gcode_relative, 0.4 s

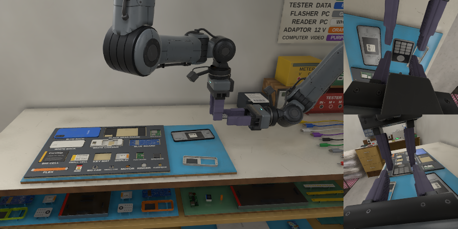R 136 -71 133, 38 93 0, 93 -38 0, 49. L 154 -33 146, 0 -1 -100, -93 37 0, 40. Base. Camera -499 472 499, 81 -42 -40, -46 -89 1

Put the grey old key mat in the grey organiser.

T1 G91 G1 X2.2 Y3.7 Z-0.1
T2 G91 G1 X0.0 Y0.0 Z0.0 A0.0 B0.0 C0.0 S38.4
